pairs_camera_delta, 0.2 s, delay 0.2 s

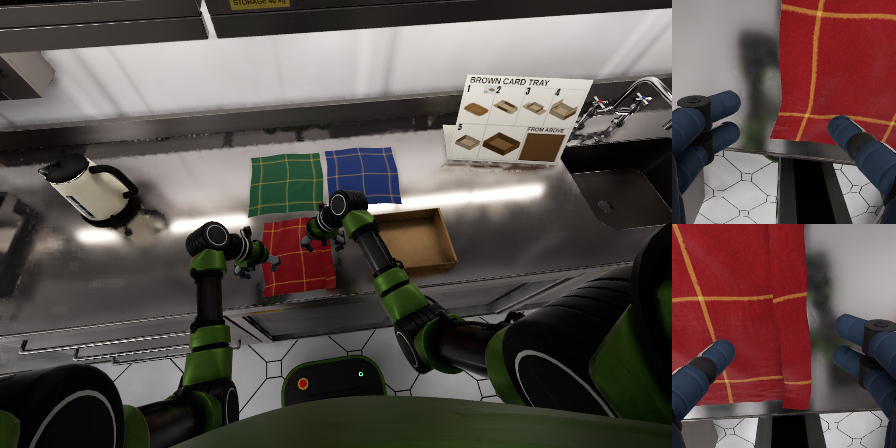R -37 70 939, 1 48 88, 99 -13 6, 66, tips 0 -42 146, 12 41 147, -12 41 147. L -224 136 897, 0 48 88, 98 -15 9, 59, tips 0 39 146, 12 -37 147, -12 -37 147. Base. Camera 928, 0 -48 -88

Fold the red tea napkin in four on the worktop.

R: position x=+0 y=+21 z=-12 rotation rx=-0.1 ry=-0.1 rz=+0.7 grip=-26 thumb thumb_x=+0 thumb_y=+18 thumb_z=-3 index index_x=+0 index_y=-13 index_z=-1 middle middle_x=+0 middle_y=-14 middle_z=-2 | L: position x=-4 y=-60 z=+22 rotation rx=-0.1 ry=+0.6 rz=+1.0 grip=-1 thumb thumb_x=+0 thumb_y=+0 thumb_z=+0 index index_x=+0 index_y=+0 index_z=+0 middle middle_x=+0 middle_y=+0 middle_z=+0 | base forward=+0 left=+0 turn_left=+0.0
